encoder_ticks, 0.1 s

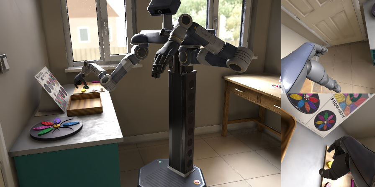R joints 27 52 62 82 -35 -66 -50, 291 -710 80, -29 -24 -93, 64 -77 -1, 35, tips 15 12 124, 15 81 126, 6 43 74, -10 41 66, -21 39 60. L joints 80 95 -47 116 91 -97 37, 394 297 344, 0 0 -100, -100 0 0, 96, tips 15 12 123, 21 -106 124, 4 -106 125, -13 -107 122, -28 -104 102. Torso joints 556. Base. Camera 1138 981 547, -63 -72 -28, -74 67 -4
2357,2636,2750,2977,1653,1300,1474,35,15,12,124,15,81,126,6,43,74,-10,41,66,-21,39,60,2953,3124,1513,3369,3078,945,2470,96,15,12,123,21,-106,124,4,-106,125,-13,-107,122,-28,-104,102,556,0,0,2048

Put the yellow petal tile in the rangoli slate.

2475,2633,2718,2895,1740,1362,1319,35,15,12,124,15,81,126,6,43,75,-10,41,66,-21,39,59,2953,3124,1512,3369,3078,945,2470,96,15,12,123,21,-106,124,4,-106,125,-13,-107,122,-28,-104,102,556,0,0,2048
